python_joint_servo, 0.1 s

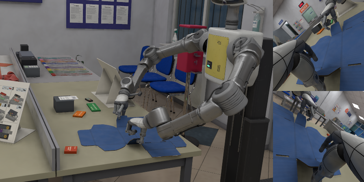R joints 44 60 -82 93 -26 9 85, 584 -163 41, 15 28 -95, 47 83 31, 28, tips 15 20 122, 17 81 124, 7 47 81, -11 43 71. L joints 48 57 -87 95 -33 2 95, 580 118 42, 16 -26 -95, -48 82 -31, 28, tips 15 -20 122, 17 -81 123, 7 -47 80, -11 -43 71. Torso joints 792. Base. Camera 984 1581 667, -26 -93 -25, -97 25 5
right.servo_j([0.762, 1.045, -1.436, 1.628, -0.447, 0.158, 1.479])
right.gripper.move(0.028)
right.move_thumb(0.015, 0.020, 0.122)
right.move_index(0.017, 0.081, 0.124)
right.move_middle(0.007, 0.047, 0.081)
right.move_ring(-0.011, 0.043, 0.071)
left.servo_j([0.834, 0.987, -1.517, 1.657, -0.570, 0.036, 1.656])
left.gripper.move(0.028)
left.move_thumb(0.015, -0.020, 0.122)
left.move_index(0.017, -0.081, 0.123)
left.move_middle(0.007, -0.047, 0.080)
left.move_ring(-0.011, -0.043, 0.071)
torso.move(0.792)
base.move(0.000, 0.000, 0.000)

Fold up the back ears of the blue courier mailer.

right.servo_j([0.826, 1.043, -1.495, 1.673, -0.448, 0.096, 1.531])
right.move_index(0.016, 0.082, 0.123)
right.move_middle(0.007, 0.047, 0.080)
left.servo_j([0.912, 0.977, -1.594, 1.698, -0.552, -0.033, 1.701])
left.move_thumb(0.014, -0.020, 0.122)
left.move_index(0.016, -0.081, 0.123)
left.move_middle(0.007, -0.047, 0.081)
